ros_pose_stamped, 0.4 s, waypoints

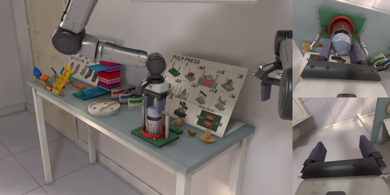R 158 -248 248, -1 -4 -100, 54 84 -4, 94. L 254 187 133, 0 1 -100, 46 89 0, 53. Base. Camera -732 -133 549, 88 32 -34, 34 -94 0
right_pose: {position: {x: 0.1575, y: -0.2478, z: 0.2477}, orientation: {x: 0.281, y: 0.959, z: -0.021, w: 0.001}}
right_gripper: {position: 0.0940}
left_pose: {position: {x: 0.2538, y: 0.1867, z: 0.1327}, orientation: {x: -0.236, y: -0.972, z: -0.003, w: 0.001}}
left_gripper: {position: 0.0528}
base: {forward: 0.0000, left: 0.0000, turn_left: 0.000}

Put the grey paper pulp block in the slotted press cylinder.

right_pose: {position: {x: 0.1576, y: -0.2482, z: 0.2475}, orientation: {x: 0.281, y: 0.959, z: -0.021, w: 0.001}}
left_pose: {position: {x: 0.2536, y: 0.1866, z: 0.1113}, orientation: {x: -0.236, y: -0.972, z: -0.003, w: 0.002}}
left_gripper: {position: 0.0484}
